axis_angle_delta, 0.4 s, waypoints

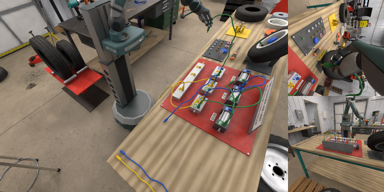R 539 383 1151, 69 -9 -72, 11 99 -2, 0, tips 12 41 124, 24 59 126, 5 48 123. Base. Camera 806 -578 1570, -45 44 -78, 77 63 -8

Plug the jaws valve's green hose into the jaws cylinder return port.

position: 0.1 0.0 -0.1; rotation: -0.18 -0.90 -0.40 0.2; thumb: 0.5 1.9 -0.8; index: -0.2 -1.2 -0.4; middle: 0.0 -0.6 -0.3
base: 0.0 0.0 0.0
